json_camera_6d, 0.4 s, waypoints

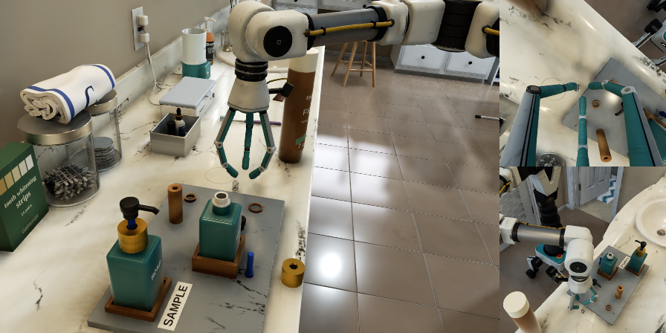R -11 8 827, -7 85 52, -10 51 -86, 27, tips 0 -20 199, 17 10 199, -17 10 200. Base. Camera 497, 7 -85 -52
{"arm": {"position": [-0.011, 0.008, 0.827], "rotation": [0.993, 0.106, -0.049, -0.097, 0.509, -0.855], "gripper": 0.027, "thumb": [0.000, -0.020, 0.199], "index": [0.017, 0.010, 0.199], "middle": [-0.017, 0.010, 0.200]}, "base": [0.000, 0.000, 0.000]}

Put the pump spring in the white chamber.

{"arm": {"position": [-0.029, 0.014, 0.840], "rotation": [0.987, 0.134, -0.091, -0.148, 0.509, -0.848], "gripper": 0.027, "thumb": [0.000, -0.020, 0.199], "index": [0.018, 0.010, 0.199], "middle": [-0.017, 0.010, 0.200]}, "base": [0.000, 0.000, 0.000]}
